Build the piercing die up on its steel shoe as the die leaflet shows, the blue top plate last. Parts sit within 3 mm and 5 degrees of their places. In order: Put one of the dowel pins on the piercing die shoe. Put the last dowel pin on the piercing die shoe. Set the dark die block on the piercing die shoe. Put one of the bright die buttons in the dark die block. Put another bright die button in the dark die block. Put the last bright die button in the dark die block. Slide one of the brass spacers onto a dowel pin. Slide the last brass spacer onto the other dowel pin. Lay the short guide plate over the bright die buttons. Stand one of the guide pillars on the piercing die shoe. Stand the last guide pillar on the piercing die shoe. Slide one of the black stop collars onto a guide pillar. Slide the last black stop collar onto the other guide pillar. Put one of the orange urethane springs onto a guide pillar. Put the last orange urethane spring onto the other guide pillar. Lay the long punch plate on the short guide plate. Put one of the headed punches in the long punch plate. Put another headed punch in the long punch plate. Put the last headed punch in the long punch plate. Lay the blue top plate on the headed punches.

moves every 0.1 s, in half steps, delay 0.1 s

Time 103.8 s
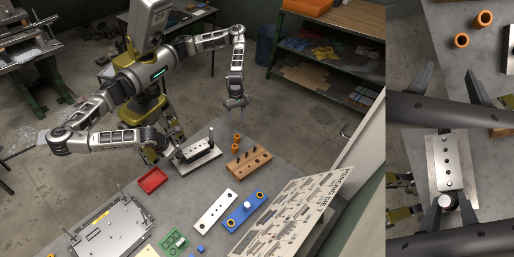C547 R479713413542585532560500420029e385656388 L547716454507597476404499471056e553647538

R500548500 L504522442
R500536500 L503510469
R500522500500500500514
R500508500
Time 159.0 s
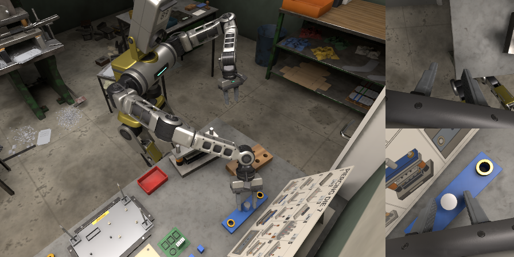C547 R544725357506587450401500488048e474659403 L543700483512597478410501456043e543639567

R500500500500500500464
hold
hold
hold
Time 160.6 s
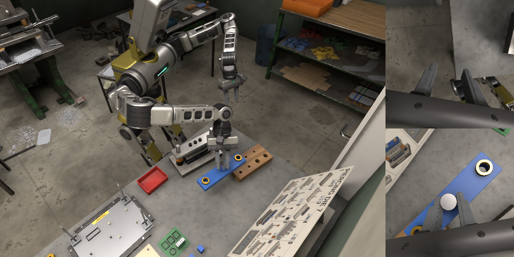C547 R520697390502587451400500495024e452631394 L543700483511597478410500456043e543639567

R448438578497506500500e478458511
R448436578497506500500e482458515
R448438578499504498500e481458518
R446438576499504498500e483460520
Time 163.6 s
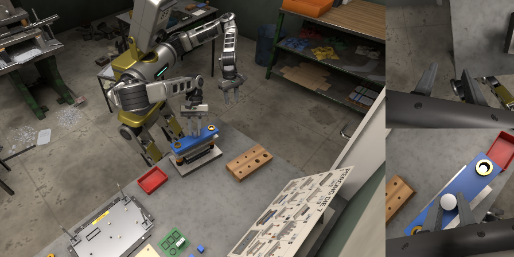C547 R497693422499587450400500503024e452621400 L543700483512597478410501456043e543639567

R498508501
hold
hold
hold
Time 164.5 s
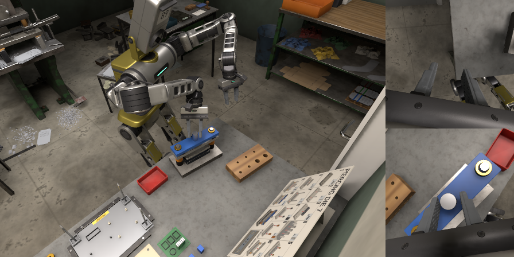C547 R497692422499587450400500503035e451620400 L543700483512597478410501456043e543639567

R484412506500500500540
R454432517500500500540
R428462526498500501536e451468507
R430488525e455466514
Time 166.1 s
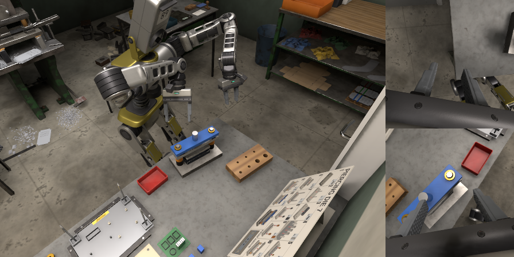C547 R480676428498586450400500503080e437609403 L543700483512597478410501456043e543639566

done
